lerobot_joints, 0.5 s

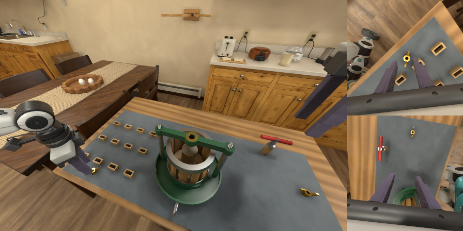R joints 126 65 -97 107 -67 110 -27, 380 -330 314, 0 0 -100, -95 31 0, 56. L joints 113 75 -125 122 89 -77 -7, 364 344 75, 0 0 -100, 79 61 0, 42. Torso joints 370. Base. Head 2 41. Camera 154 3 527, 75 2 -66, 3 -100 0
{"right_j1.pos": 126.4, "right_j2.pos": 65.3, "right_j3.pos": -96.7, "right_j4.pos": 107.0, "right_j5.pos": -67.1, "right_j6.pos": 110.4, "right_j7.pos": -27.1, "right_grip.pos": 44, "left_j1.pos": 113.4, "left_j2.pos": 74.9, "left_j3.pos": -124.6, "left_j4.pos": 121.5, "left_j5.pos": 88.9, "left_j6.pos": -76.7, "left_j7.pos": -7.4, "left_grip.pos": 33, "t1.pos": 370.2, "forward.pos": 0.0, "left.pos": 0.0, "turn_left.pos": 0.0, "pan.pos": 1.7, "tilt.pos": 41.3}

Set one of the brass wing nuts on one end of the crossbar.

{"right_j1.pos": 126.4, "right_j2.pos": 65.3, "right_j3.pos": -96.7, "right_j4.pos": 107.0, "right_j5.pos": -67.1, "right_j6.pos": 110.4, "right_j7.pos": -27.1, "right_grip.pos": 44, "left_j1.pos": 109.9, "left_j2.pos": 74.0, "left_j3.pos": -125.6, "left_j4.pos": 120.6, "left_j5.pos": 86.3, "left_j6.pos": -73.1, "left_j7.pos": -6.7, "left_grip.pos": 33, "t1.pos": 370.2, "forward.pos": 0.0, "left.pos": 0.0, "turn_left.pos": 0.0, "pan.pos": 1.7, "tilt.pos": 41.3}
